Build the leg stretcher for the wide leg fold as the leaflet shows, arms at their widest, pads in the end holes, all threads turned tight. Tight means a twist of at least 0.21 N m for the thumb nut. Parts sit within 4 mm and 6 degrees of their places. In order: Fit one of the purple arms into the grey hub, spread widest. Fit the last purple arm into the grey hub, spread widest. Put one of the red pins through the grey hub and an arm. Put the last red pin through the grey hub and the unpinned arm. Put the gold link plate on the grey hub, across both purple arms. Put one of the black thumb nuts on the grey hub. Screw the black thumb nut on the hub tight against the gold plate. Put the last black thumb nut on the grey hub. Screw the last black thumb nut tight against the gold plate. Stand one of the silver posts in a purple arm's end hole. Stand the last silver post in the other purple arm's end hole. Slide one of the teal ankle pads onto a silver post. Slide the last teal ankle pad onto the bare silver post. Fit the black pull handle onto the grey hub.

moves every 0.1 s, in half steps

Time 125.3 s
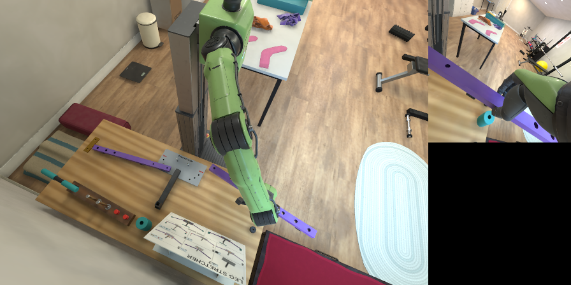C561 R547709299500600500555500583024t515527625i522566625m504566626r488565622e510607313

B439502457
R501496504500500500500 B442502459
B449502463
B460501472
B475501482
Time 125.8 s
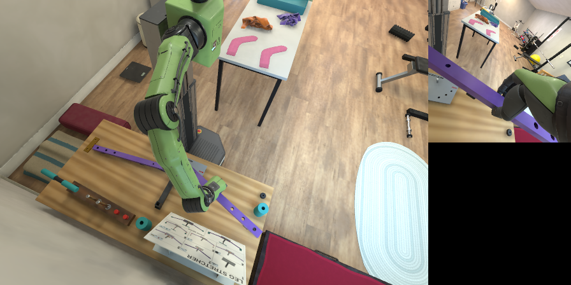C561 R502708305501600499566500575024t515527625i522566625m504566626r488565622e466608324

R510498499 B490500493
hold
hold
hold
hold
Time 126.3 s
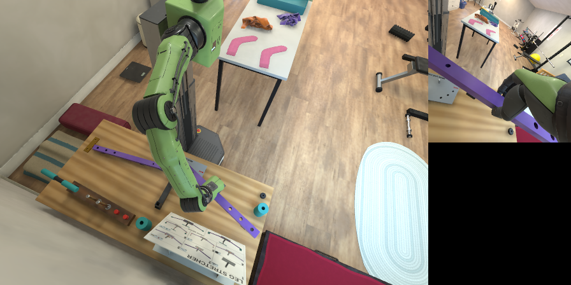C561 R503708305500600500566500575024t515527625i522566625m504566626r488565622e462607326

hold
hold
hold
hold
hold
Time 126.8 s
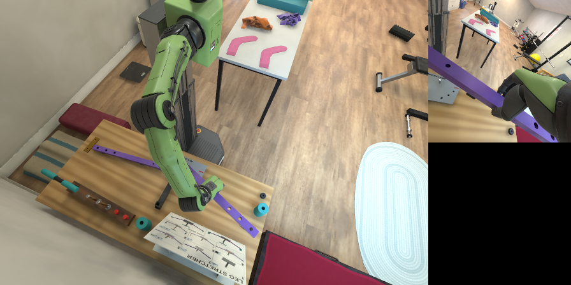C561 R502708305500600500566500575024t515527625i522566625m504566626r488565622e462607326

R499496503t500535486i498480492m501489496r501493497
R499498503
R501506502e500510500
R502518499e500522500
R502530499i500481493r500495498e500534500
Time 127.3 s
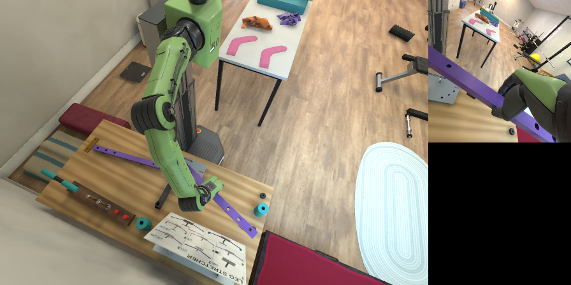C561 R502710305501600500566500575024t515527625i520565625m505565626r488565621e462609326

R500538500e500540500
R500548500e500544500
R500552500e502546499
R502550499e502546499
R504548499e502546499
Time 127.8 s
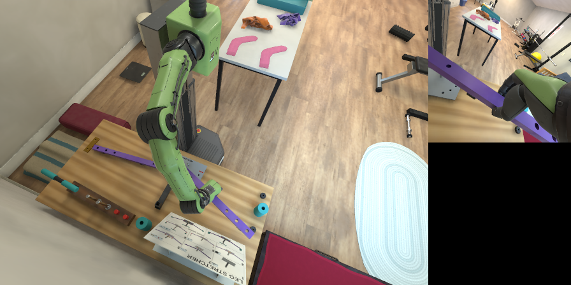C561 R501724305500600499566501575024t515527625i520566625m505566626r488565621e462621326

R504544499e500544500
R504546499e500546500
R502546499e500546500
R502546499e500546500
R502544499e500546500
